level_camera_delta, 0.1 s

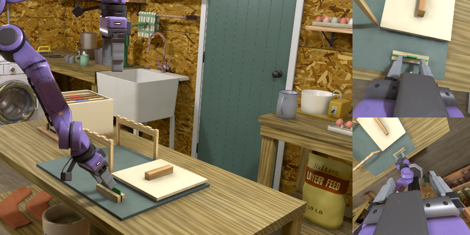R -161 162 1097, 0 100 0, 38 0 -93, 94. L -188 537 1183, 41 82 40, 70 0 -71, 46. Base. Camera 1464, 1 26 96, 100 -5 0

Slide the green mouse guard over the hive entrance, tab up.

R500500500 L501502501500500500500 B500500500
